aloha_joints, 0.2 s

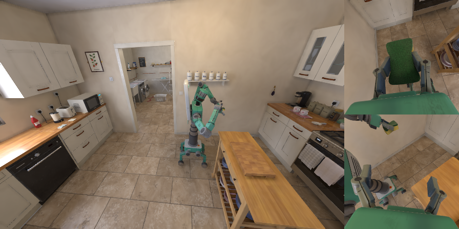R joints 108 81 122 130 -49 -72 -159, 318 -267 295, 35 71 -61, 72 -62 -31, 116. L joints 170 6 38 132 90 34 108, 449 121 173, 72 0 -69, 0 -100 0, 46. Torso joints 243. Base. Camera -101 -1724 1008, -14 88 -46, 99 14 -4
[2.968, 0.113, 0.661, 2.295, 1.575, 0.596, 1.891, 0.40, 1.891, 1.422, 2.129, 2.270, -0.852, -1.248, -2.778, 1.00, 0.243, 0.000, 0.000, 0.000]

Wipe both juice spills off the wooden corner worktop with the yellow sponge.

[2.971, 0.112, 0.664, 2.297, 1.577, 0.598, 1.893, 0.38, 1.892, 1.427, 2.131, 2.273, -0.848, -1.248, -2.779, 1.00, 0.243, 0.020, 0.006, -0.002]
